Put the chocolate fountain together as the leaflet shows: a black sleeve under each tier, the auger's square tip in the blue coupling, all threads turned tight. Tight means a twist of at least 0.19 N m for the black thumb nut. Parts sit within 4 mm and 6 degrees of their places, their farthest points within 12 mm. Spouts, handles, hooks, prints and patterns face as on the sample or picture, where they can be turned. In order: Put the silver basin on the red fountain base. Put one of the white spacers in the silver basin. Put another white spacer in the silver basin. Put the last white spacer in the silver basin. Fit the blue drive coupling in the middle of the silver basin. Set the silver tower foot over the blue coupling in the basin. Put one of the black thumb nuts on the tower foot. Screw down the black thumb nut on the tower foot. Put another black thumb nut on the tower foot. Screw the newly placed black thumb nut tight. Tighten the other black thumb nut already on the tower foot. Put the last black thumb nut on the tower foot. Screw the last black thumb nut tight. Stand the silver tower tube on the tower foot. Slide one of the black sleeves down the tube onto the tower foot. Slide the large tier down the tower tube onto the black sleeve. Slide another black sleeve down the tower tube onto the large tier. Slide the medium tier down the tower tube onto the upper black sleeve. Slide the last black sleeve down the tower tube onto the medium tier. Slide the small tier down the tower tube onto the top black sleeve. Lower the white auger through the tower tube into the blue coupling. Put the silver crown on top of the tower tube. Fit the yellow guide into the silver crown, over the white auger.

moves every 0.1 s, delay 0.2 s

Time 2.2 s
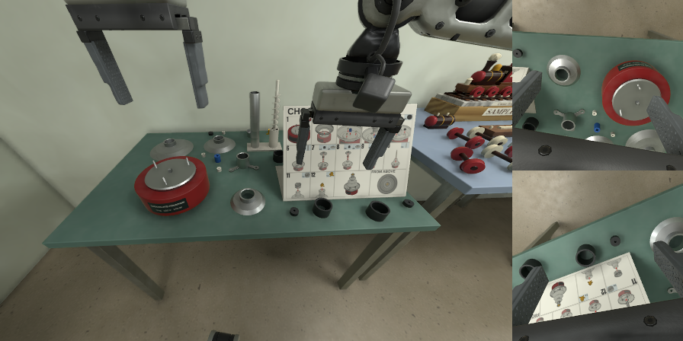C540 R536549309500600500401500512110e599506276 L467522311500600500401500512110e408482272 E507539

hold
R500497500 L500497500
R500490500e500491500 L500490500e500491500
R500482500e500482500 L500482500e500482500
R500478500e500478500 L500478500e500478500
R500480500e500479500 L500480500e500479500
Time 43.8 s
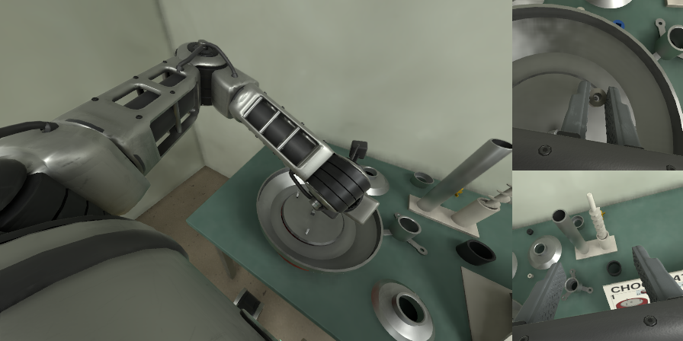C545 R631516270539570559583501444070e617512175 L553588306547578541566500425017e477526331 E535545

L500513500
L500512499
L500511500
L500507500
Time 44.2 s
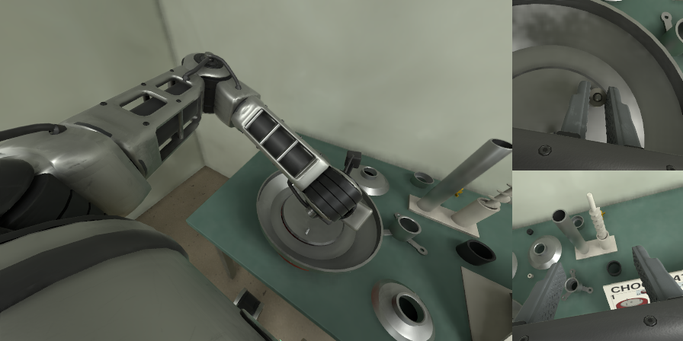C545 R631516270539570559583501444070e617512175 L553594306547578541566500425017e478530331 E535545

hold
hold
R500500500500500500461 L500501500499500500510
hold
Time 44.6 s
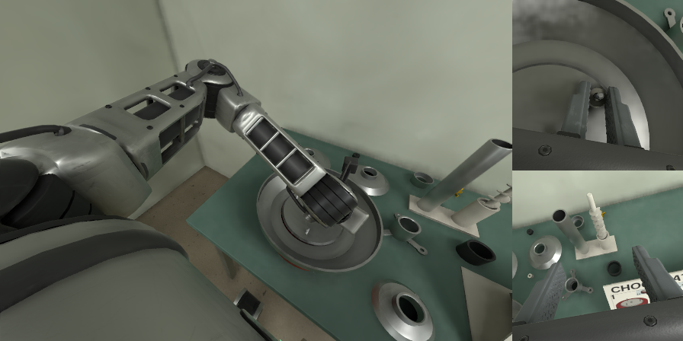C545 R631516270539570559583501444070e617512175 L553597306547578541566500425017e478532331 E535545

L500501500
hold
R498504502500498500500 L497496498
R494511506499493501500 L493488494e499488500
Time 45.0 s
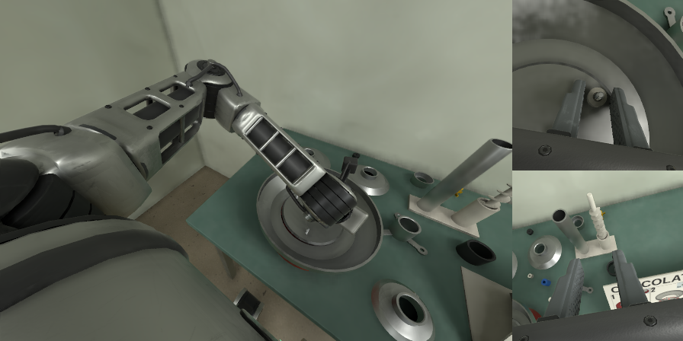C545 R631516270539570559583501444031e617512175 L553597306547579540566499425027e478532332 E535545

R488521511497487501500 L489481494e496484500
R482531516496481502500 L486479498500499501500e490484502
R476541522495475502500 L485482510499497502500e481488504
R473548524494470502500 L487486525497495503500e473489505
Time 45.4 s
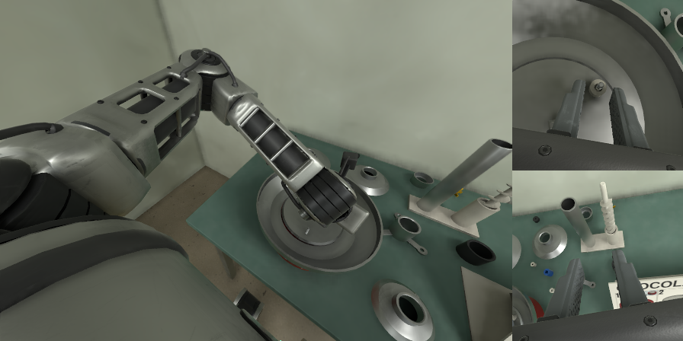C545 R627522273530572562590501455031e617513175 L550591304547579540566499425027e477528332 E535545

R471551525493468501500 L487490539496494504500e466492505
R471550525493468500500 L485491550496492505500e462491504
R471551524493468499500 L483491555495491505500e464492501
R472551523493468499500 L483490556495491504500e469493499
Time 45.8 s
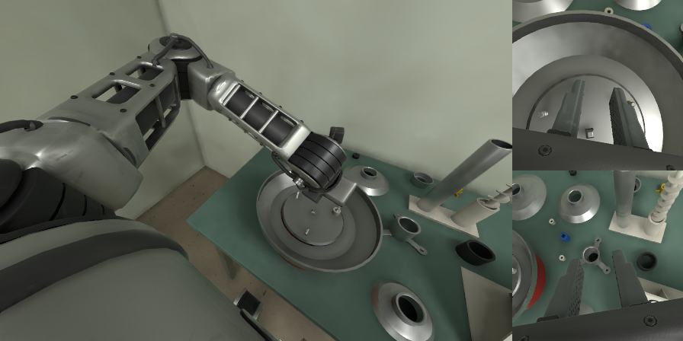C545 R616543284501579562600501498031e619517179 L544586317540582540572499431027e466523334 E535545

R472551523493468498500 L484490556495491504500
R473551523494468497500 L483491556495491504500
R473551522495468496500 L483492556495491504500
R474551521495468495500 L483493556495491504500
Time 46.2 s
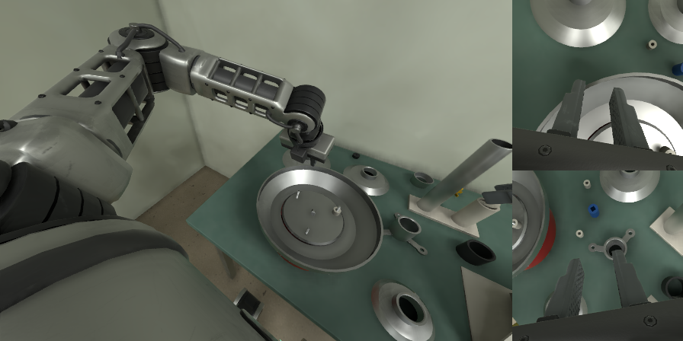C545 R604565294476585547590501544031e622519193 L537582341529588538581499441027e452520334 E535545

R475551522495468494500 L484495555494491504500
R475551522496468494500 L485497552494492504500
R477549520497471494500e484519548 L487498543496493503500
R480547516498477495500e483519540 L491499531498495502500
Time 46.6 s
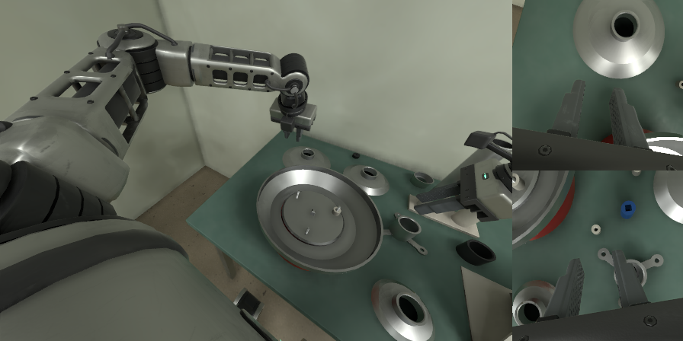C545 R592587303465590526560501580031e620527215 L529579365519592533588499452027e448521333 E535545

R484540512499484497500e485518529 L494500519499497501500e504499500
R490532507500492498500
R495519504
L500500499500500500500
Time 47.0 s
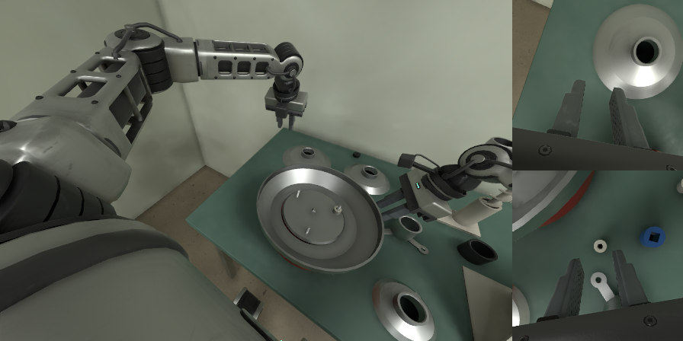C545 R584605309464593512532501595031e613535233 L526578376514594531591500458027e451521333 E535545

R500501501
R500499500
L500500500
R499504500
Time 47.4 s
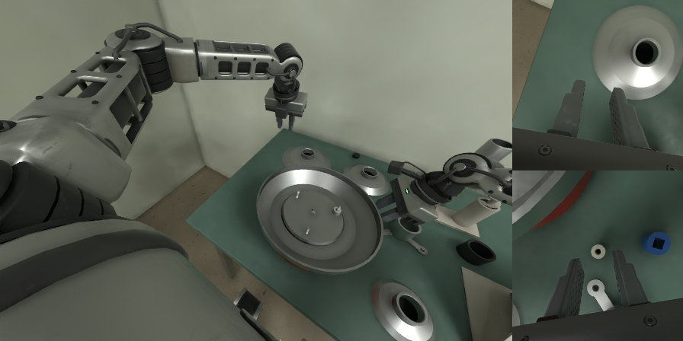C545 R583609310465593512532500595031e612538235 L526578376514594531591500458027e451521333 E535545

R497512501
R495519501
R494522502
R494521502
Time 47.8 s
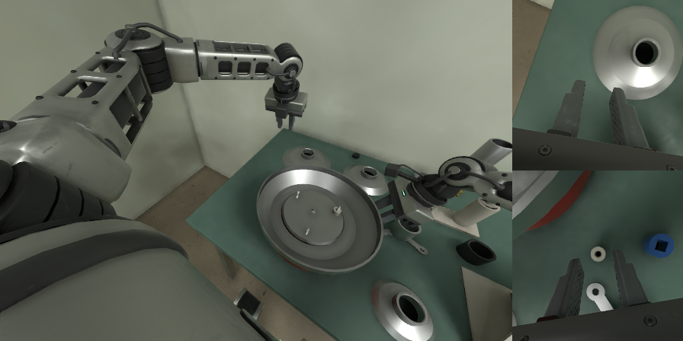C545 R582613310465593512532500595031e611539235 L526578376514594531591500458027e451521333 E535545

R495518501
R497512501
hold
R500501500
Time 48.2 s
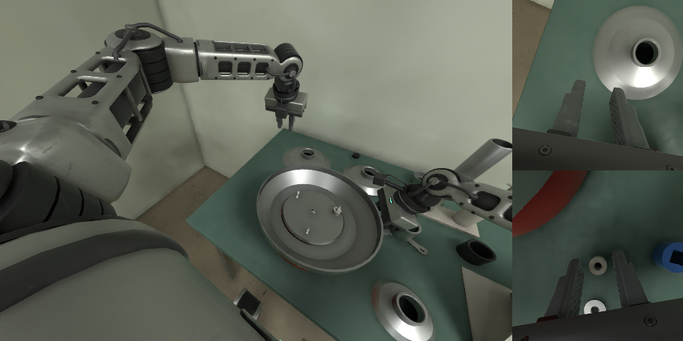C545 R580621311465593512532500595031e609544237 L526578376514594531591500458027e451521333 E535545

R500500500
hold
R500500500500500500469
hold
hold
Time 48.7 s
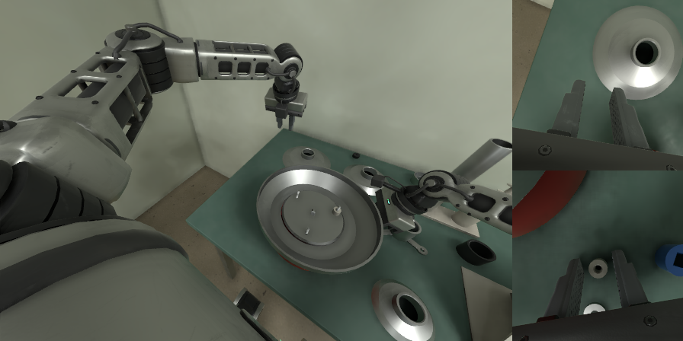C545 R580622311465593512532500595029e609545238 L526578376514594531591500458027e451521333 E535545

hold
R500494500
R500484500
R501471501
R503459501
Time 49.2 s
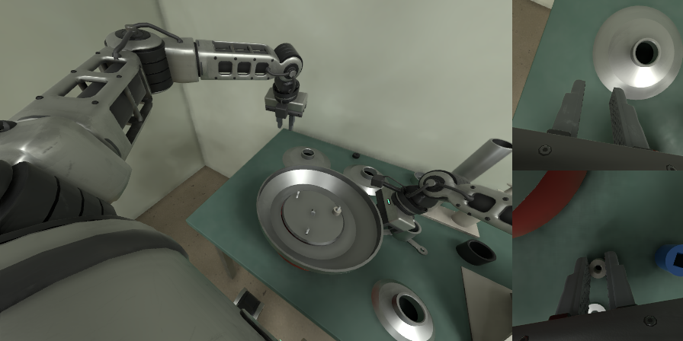C545 R580621311465593512532500595017e609544237 L526578376514594531591500458027e451521333 E535545

R506450502
R510445504
R508446505e501473500 Le500500500
R502450506e498474503
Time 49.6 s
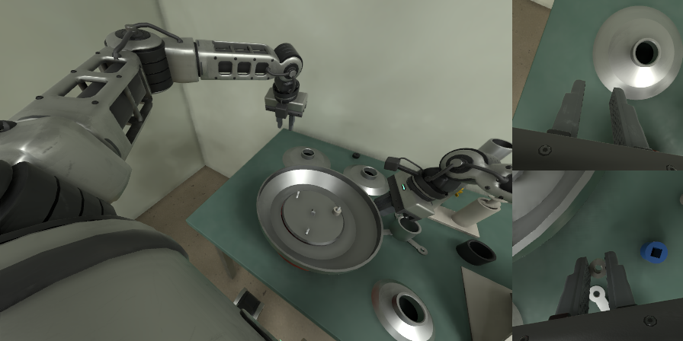C545 R581604312465593513532499595017e611536235 L526578376514594531591500458027e451521333 E535545

R490460507e495479506
R478472508
R464483508
R452491507
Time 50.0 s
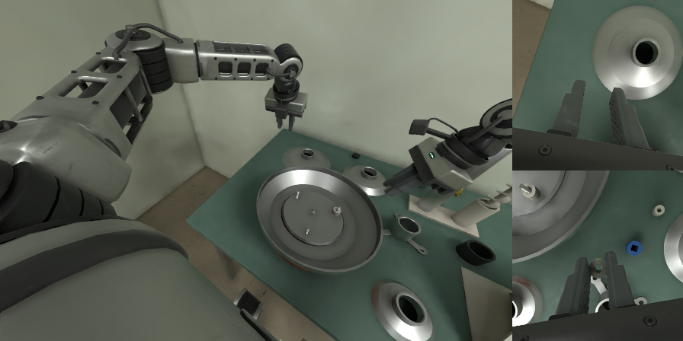C545 R582584314465593512532500595017e611526236 L526579376514594531591500458027e451521334 E535545

R444497505
R441501504
R441503503
R441505501
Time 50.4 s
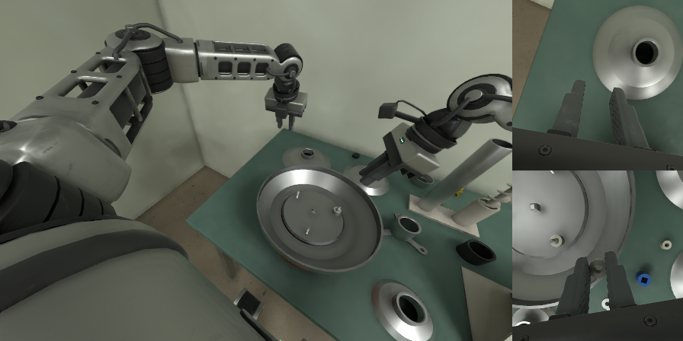C545 R563579317465593512532500595017e606522242 L526578376514594531591500458027e451521333 E535545

R446506500e478494520
R453508500
R466511501
R481516500
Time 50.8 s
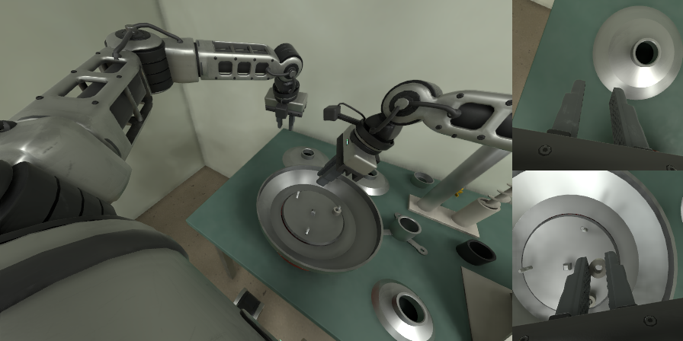C545 R538580318465593512532500595017e597520251 L526578376514594531591500458027e451521333 E535545

R493514500
R498507500
hold
hold
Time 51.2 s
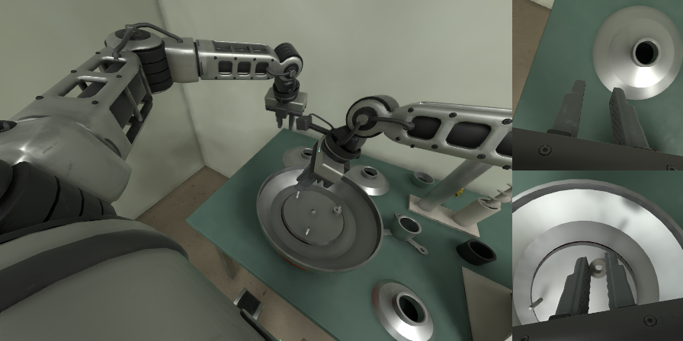C545 R528586318465593512532500595017e592522256 L526578376514594531591500458027e451521333 E535545

hold
R501506500
R501512500
R501514501
R500513501
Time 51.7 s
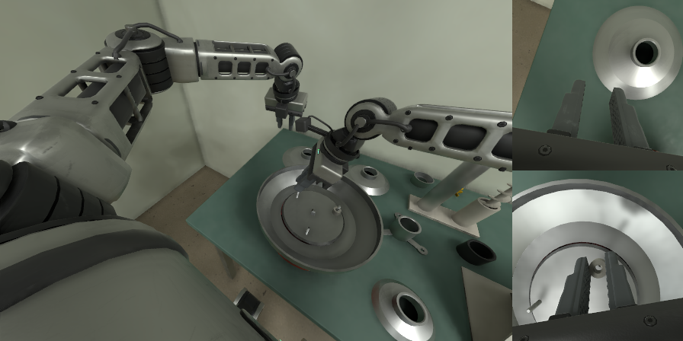C545 R528587318465593512532500595017e592522256 L526578376515594531591500458027e451521334 E535545

R500513500
R500513500
R500513500
R500511500
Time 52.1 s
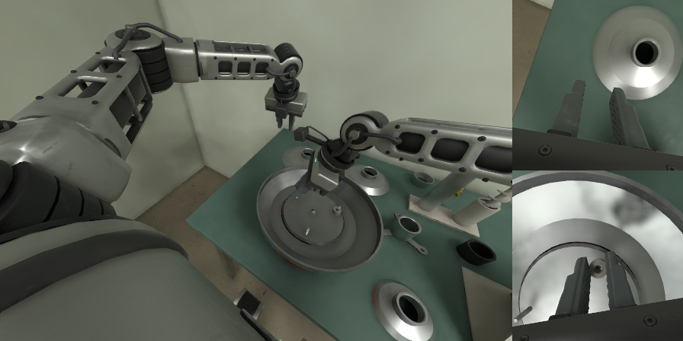C545 R528593318465593512532500595017e592526257 L526578376514594531591500458027e451521333 E535545

R500507500
hold
hold
R500502500500500500514
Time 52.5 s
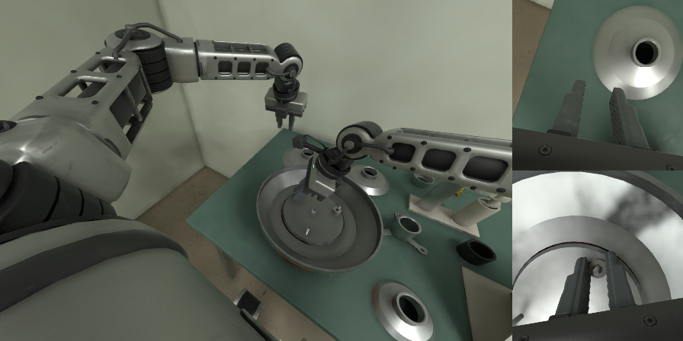C545 R528597318465593512532500595017e592528257 L526578376514594531591500458027e451521334 E535545

hold
hold
hold
R501498500
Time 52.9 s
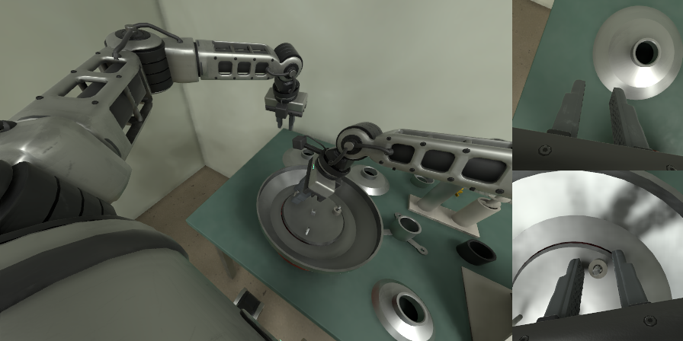C545 R528598318465593512532500595031e592528257 L526578376514594531591500458027e451521333 E535545

R504489499
R508480498
R515474499500502501500
R521472503500506501500
R530475510501511502500
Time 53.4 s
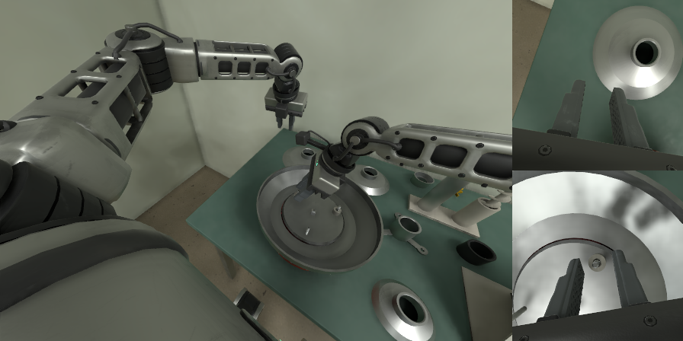C545 R530593318465593513532500595031e593526256 L526578376514594531591500458027e451521333 E535545

R538480516501516502500
R546481522501521503500
R550481524502523504500
R551486524503523504500e510494489
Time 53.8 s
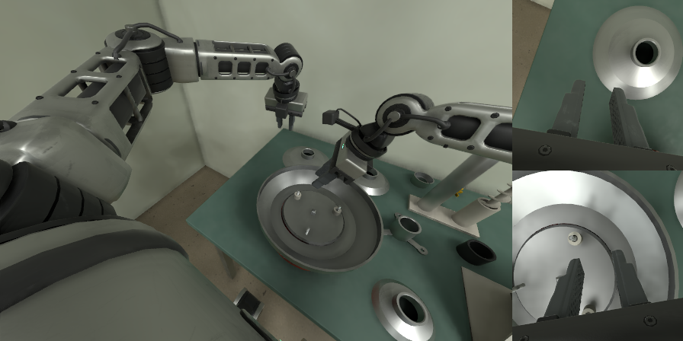C545 R542583321465592519546500589031e599522250 L526578376515594531591500458027e451521333 E535545

R550495524503523503500
R544509521503520502500
R538524517502517501500
R531538514502514501500
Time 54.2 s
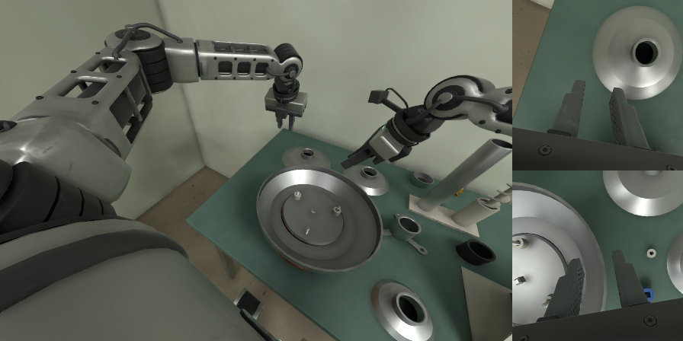C545 R564577332469589534574500568031e603520245 L526578376515594531591500458027e451521334 E535545

R525548513502511501500
R518552512502508501500
R512548512501507500500
R505538510
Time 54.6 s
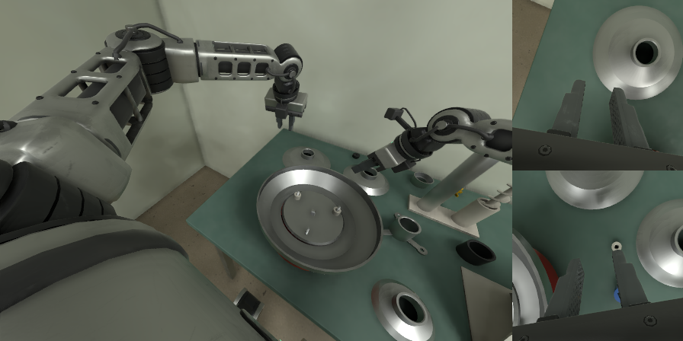C545 R578592338475587542586501550031e604529246 L526579376514594531591500458027e451521334 E535545

R500526508501502500500
R499513504
hold
hold
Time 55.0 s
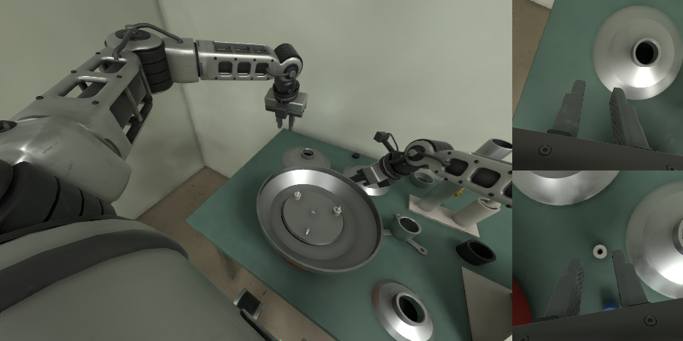C545 R581609343477587544590501545031e600540249 L526579376514594531591500458027e451521333 E535545

R498507503
R497516506
R495521508
R496520508500500499500
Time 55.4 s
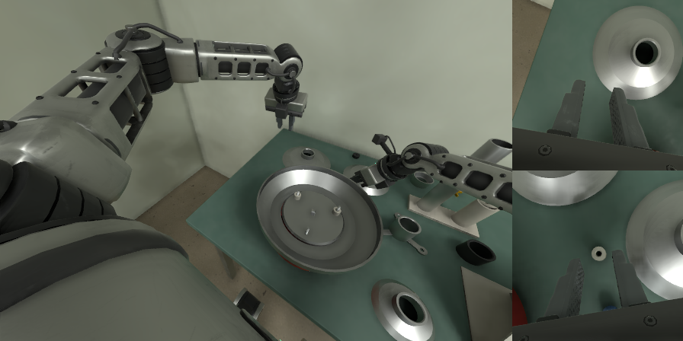C545 R580611343478586545590500544031e599541250 L526579376514594531591500458027e451521334 E535545

R496518507
R497514505
R498508503
R500502501500500500500
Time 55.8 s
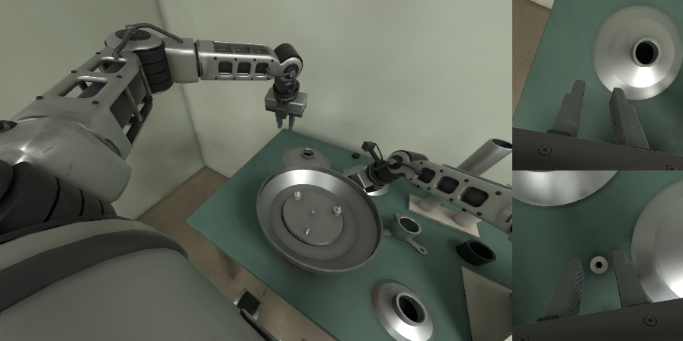C545 R579619347478587545590500544031e593547254 L526579376514594531591500458027e451521333 E535545

hold
R500500500
R500500500500500500469
hold
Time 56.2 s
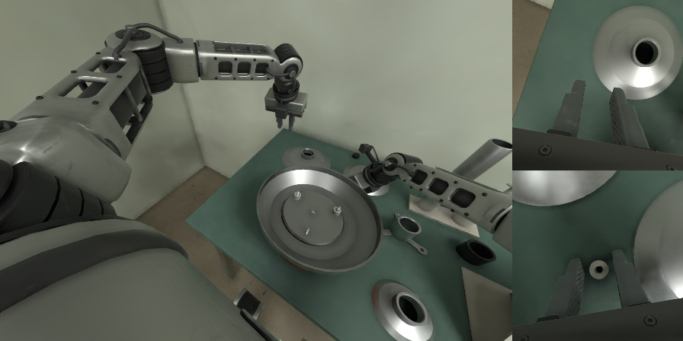C545 R578621347478587545590500545031e591549255 L526579376514594531591500458027e451521334 E535545

hold
hold
R500498500
R500488500
R500476500
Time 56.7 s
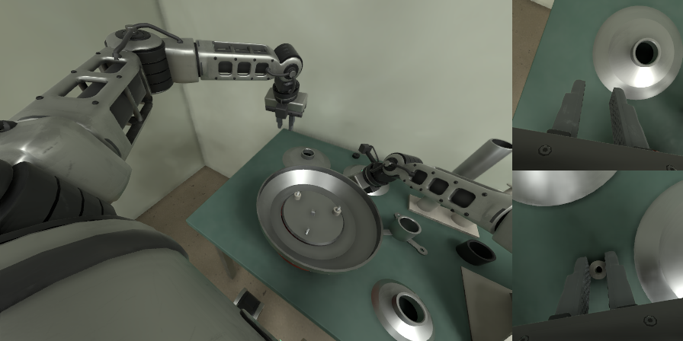C545 R578621347478587545590500545017e591549255 L526579376514594531591500458027e451521333 E535545

R500461500
R500450500
R499443500
R497444497
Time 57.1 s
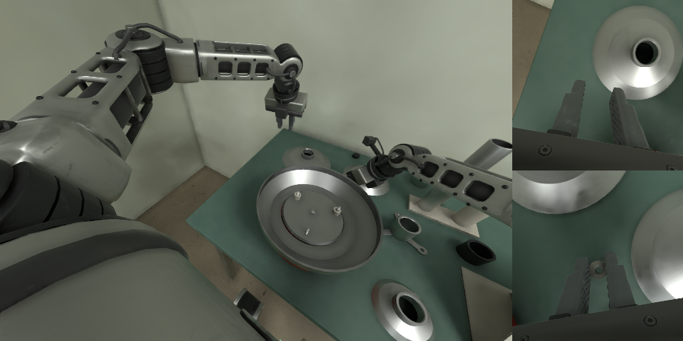C545 R578612347478587545590499544017e594543254 L526579376514594531591500458027e451521333 E535545

R490452489500498500500e511466490
R482463480500496500500
R472475468499495500500
R463485459499494501500
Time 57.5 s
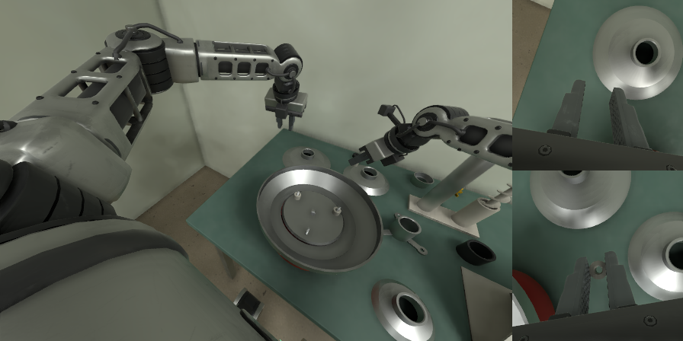C545 R576589345478587545589499545017e599528250 L526579376514594531591500458027e451521333 E535545

R458493454500494501500
R457498452500493500500
R456500451499493500500e505481486
R456501451499493500500e501481490
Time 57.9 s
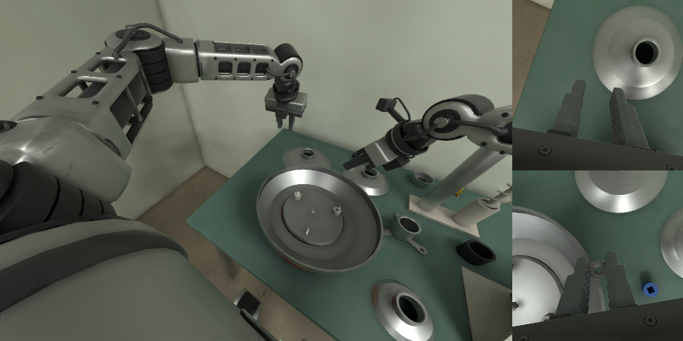C545 R562581329474587543585499552017e606518242 L526579376515594531591500458027e451521334 E535545

R457501452499493500500e499484494
R457501453499493501500e497486497
R462503458500494501500
R468507464500495500500
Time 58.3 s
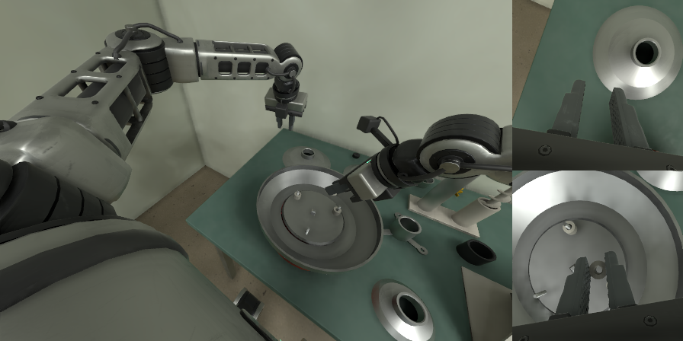C545 R544581308471587540580499560017e607510237 L526578376514594531591500458027e451521334 E535545

R479511477499496500500
R490515489
R496512496
hold
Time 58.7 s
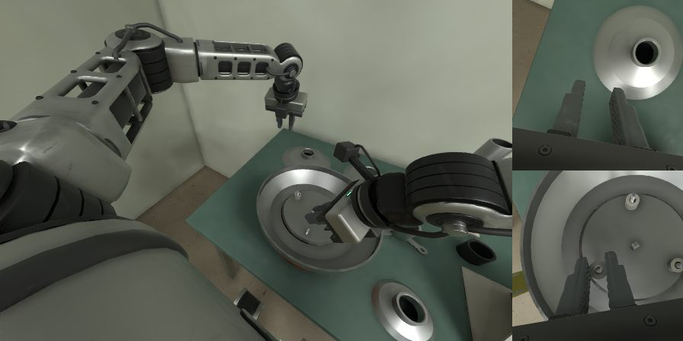C545 R530583293468587538575499566017e605507238 L526578376514594531591500458027e451521334 E535545

hold
hold
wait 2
R501500501
hold
